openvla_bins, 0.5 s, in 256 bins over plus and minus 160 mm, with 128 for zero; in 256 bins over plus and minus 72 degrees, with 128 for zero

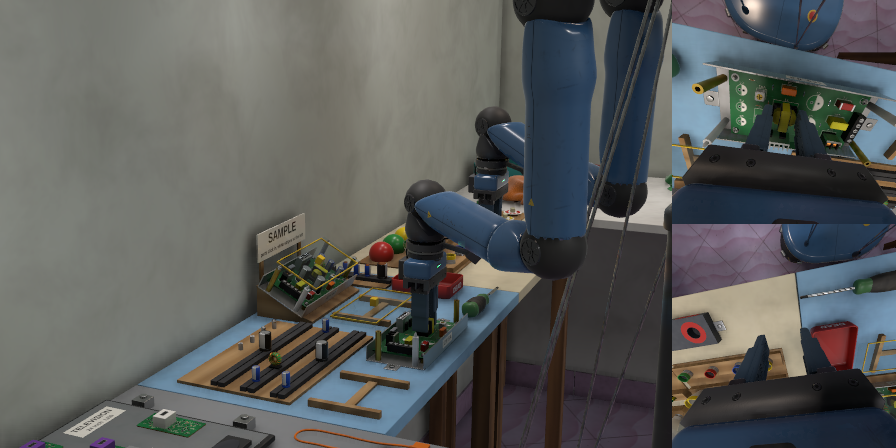R 326 11 2128, 1 97 24, -42 22 -88, 45. L 160 176 1815, 1 97 24, -43 22 -88, 33. Base. Camera 650, -1 -97 -24

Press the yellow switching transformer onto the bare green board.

128 128 128 128 128 128 123 128 130 128 128 128 128 130 128 128 128
